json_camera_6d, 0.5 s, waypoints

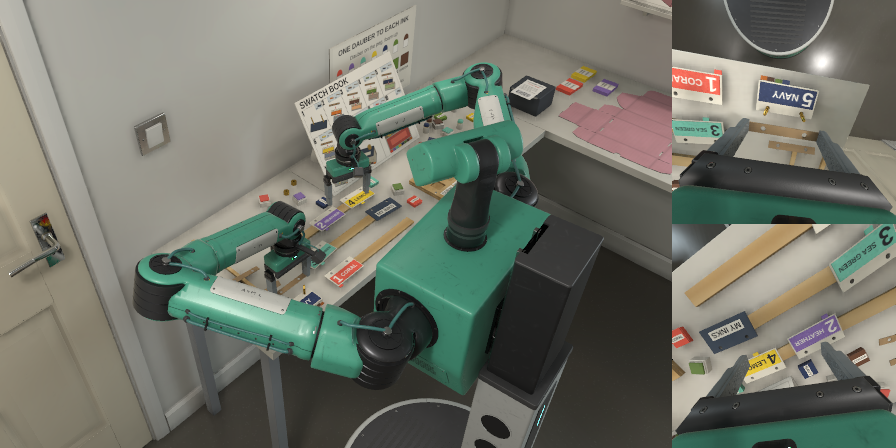R 33 -83 1822, 1 75 67, -89 31 -33, 105. L -113 145 1590, 1 73 68, -69 49 -53, 99. Base. Camera 2055, 0 -74 -68
{"right": {"position": [0.033, -0.083, 1.822], "rotation": [0.457, 0.589, -0.666, -0.889, 0.312, -0.335], "gripper": 0.105}, "left": {"position": [-0.113, 0.145, 1.590], "rotation": [0.722, 0.466, -0.512, -0.692, 0.493, -0.527], "gripper": 0.099}, "base": [0.000, 0.000, 0.000]}

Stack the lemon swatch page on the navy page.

{"right": {"position": [0.061, -0.126, 1.889], "rotation": [0.669, 0.493, -0.556, -0.744, 0.456, -0.489], "gripper": 0.105}, "left": {"position": [-0.107, 0.148, 1.589], "rotation": [0.722, 0.463, -0.514, -0.692, 0.494, -0.527], "gripper": 0.096}, "base": [0.000, 0.000, 0.000]}
